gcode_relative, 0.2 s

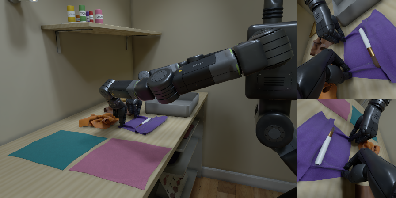R 615 -82 815, 0 -1 -100, 22 98 -1, 0, tips 15 40 125, 17 53 126, 6 43 68, -9 40 61, -21 39 55. L 620 59 815, 0 2 -100, -20 98 2, 0, tips 15 -39 125, 17 -52 126, 6 -44 68, -10 -40 61, -21 -40 55. Base. Camera 77 939 1191, 40 -89 -24, -91 -41 -2

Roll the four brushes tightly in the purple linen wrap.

T1 G91 G1 X-2.1 Y-0.3 Z8.5 A0.0 B0.0 C0.0 S0.4
T1 M100 (middle) 0.0 0.1 -2.8
T1 M100 (ring) 0.1 -0.1 -2.3
T1 M100 (little) -0.6 -0.3 -1.5
T2 G91 G1 X-2.1 Y0.0 Z9.0 A0.0 B0.0 C0.0 S0.1
T2 M100 (middle) 0.0 0.0 -2.0
T2 M100 (ring) 0.0 -0.5 -1.4
T2 M100 (little) -0.3 -0.2 -1.5
